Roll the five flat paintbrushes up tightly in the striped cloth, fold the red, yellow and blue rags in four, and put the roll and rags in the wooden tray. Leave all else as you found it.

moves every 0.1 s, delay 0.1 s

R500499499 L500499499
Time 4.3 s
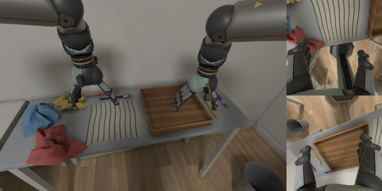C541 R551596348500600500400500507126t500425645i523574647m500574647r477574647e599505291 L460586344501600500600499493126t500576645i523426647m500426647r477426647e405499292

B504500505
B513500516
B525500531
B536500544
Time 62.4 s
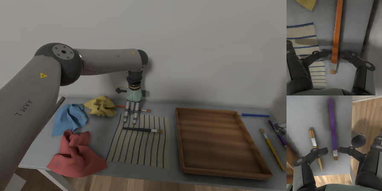C541 R654628338500600500599500486026t500476628i523601631m500519630r477601630e637534268 L491638381499600496520504598027t500524629i523397629m500479631r477399630e452540324

Rt500502500i500502498m500501500r500502498
Ri500502498r500502498 L499500498
Ri500502498r500502498
Lt500498500m500501500
Lt500495500m500505500
Rr500503498 Lt500495500
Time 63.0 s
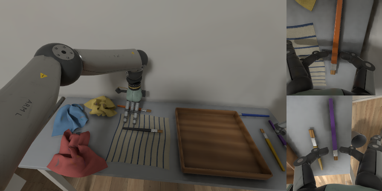C541 R654628338500600500599500486025t500477629i523596635m500520630r477597634e637534268 L491638382499600496520504598027t500523629i523397629m500479631r477399630e452541324

Lt500496500m500505500
Rr500504497 Lt500497500m500505500
Rr500505496 Lt500497500m500505500
Lt500497500m500505500
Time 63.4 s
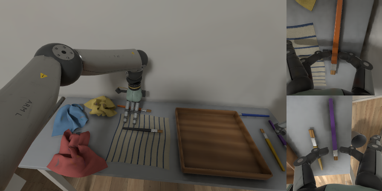C541 R654628338500600500599500486025t500477629i523596635m500520631r477599632e637534268 L491638382499600496520504598016t500518629i523397629m500485631r477399630e452541324

Lt500497500m500505500
Lt500500499m500502498r500499499
Lt500499498i500505504m500505496r500502501
Li500506505r500505504
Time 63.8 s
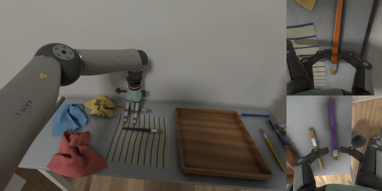C541 R654628338500600500599500486025t500477629i523596635m500520631r477603629e637534268 L491638382499600496520504598011t500517629i523397629m500488631r477399631e452541324

L499500499t500497499i500506505m500505498r500506505
L499500499i500506505m500505498r500504503
L499501499i500506505r500504503
Li500507505
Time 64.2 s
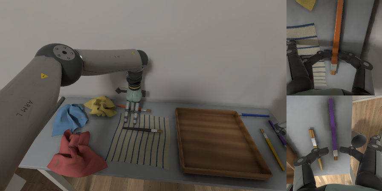C541 R654628338500600500599500486025t500477629i523596635m500520631r477603629e637534268 L491638382499600495520505598011t500517628i523404635m500489630r477404635e453541324

Li500505504r500504503
hold
hold
L499500499
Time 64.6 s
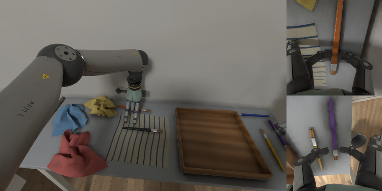C541 R654629338500600500599500486025t500477629i523596635m500520631r477603629e637534268 L491638381499600495520505598010t500517629i523405636m500489630r477405636e453541324

hold
hold
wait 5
L499497500
L499493500
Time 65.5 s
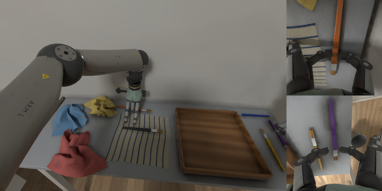C541 R654628338500600500599500486025t500477629i523596635m500520631r477603629e637534268 L491638381499600495520505598010t500517629i523406637m500489630r477406636e453541324

L498491499
L498490498
L499490499
L500491499
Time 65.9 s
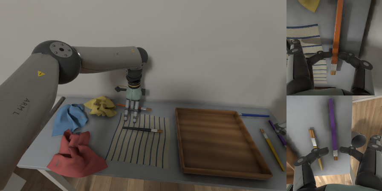C541 R654628338500600500599500486025t500477629i523596635m500520631r477603629e637534268 L491635381499600496520504598010t500517629i523409639m500489630r477408638e452539324

L499495499
hold
hold
L499499498
